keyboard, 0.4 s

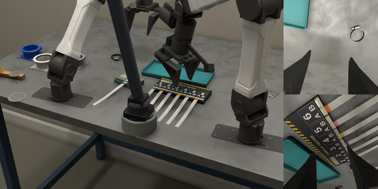R 118 591 1096, -16 97 19, -74 1 -67, 62. L -25 533 1383, -6 100 -2, -91 -4 41, 75. Camera 647, -1 50 86, 100 2 0

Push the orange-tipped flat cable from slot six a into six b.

R> d7 r1 s14 e15 x42 L> d28 r1 s40 k6 e4 l6
